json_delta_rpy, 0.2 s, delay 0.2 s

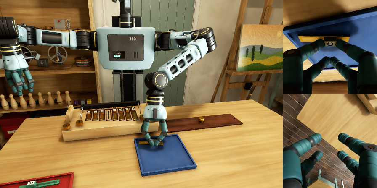R 460 -383 192, 0 0 -100, 62 78 0, 27, tips 19 -22 131, 19 22 131, -19 22 131, -19 -22 131. L 578 114 33, 37 -4 -93, 9 100 0, 17, tips 18 17 131, 19 -16 131, -19 -6 131, -19 7 131. Base. Camera 1083 46 442, -92 4 -40, 4 100 1

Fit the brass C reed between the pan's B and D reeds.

{"right": {"position": {"x": 0.3, "y": 0.0, "z": -0.1}, "grip": 0.25}, "left": {"position": {"x": 0.3, "y": 0.1, "z": 9.9}, "grip": 0.00}}
